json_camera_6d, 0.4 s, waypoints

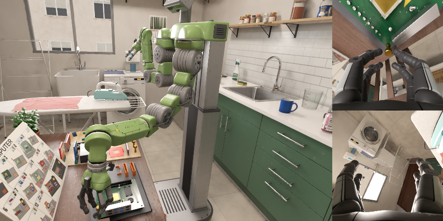R -267 -476 1661, -47 34 81, -56 59 -58, 126, tips 18 -74 147, 18 74 147, -18 74 147, -18 -74 147. L -243 337 680, -10 98 18, 92 16 -36, 23, tips 19 20 147, 18 -20 147, -18 -19 147, -18 18 147. Base. Camera 1381, 4 -94 -34
{"right": {"position": [-0.267, -0.476, 1.661], "rotation": [0.681, 0.727, 0.086, -0.562, 0.594, -0.576], "gripper": 0.126, "thumb": [0.018, -0.074, 0.147], "index": [0.018, 0.074, 0.147], "middle": [-0.018, 0.074, 0.147], "ring": [-0.018, -0.074, 0.147]}, "left": {"position": [-0.243, 0.337, 0.680], "rotation": [0.384, -0.127, 0.914, 0.917, 0.164, -0.363], "gripper": 0.023, "thumb": [0.019, 0.020, 0.147], "index": [0.018, -0.020, 0.147], "middle": [-0.018, -0.019, 0.147], "ring": [-0.018, 0.018, 0.147]}, "base": [0.000, 0.000, 0.000]}

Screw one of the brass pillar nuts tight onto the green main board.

{"right": {"position": [-0.267, -0.476, 1.660], "rotation": [0.681, 0.727, 0.086, -0.562, 0.594, -0.576], "gripper": 0.126, "thumb": [0.018, -0.074, 0.147], "index": [0.018, 0.074, 0.147], "middle": [-0.018, 0.074, 0.147], "ring": [-0.018, -0.074, 0.147]}, "left": {"position": [-0.228, 0.337, 0.681], "rotation": [-0.524, -0.133, 0.841, 0.849, -0.154, 0.505], "gripper": 0.023, "thumb": [0.019, 0.020, 0.147], "index": [0.018, -0.020, 0.147], "middle": [-0.018, -0.019, 0.147], "ring": [-0.018, 0.019, 0.147]}, "base": [0.000, 0.000, 0.000]}
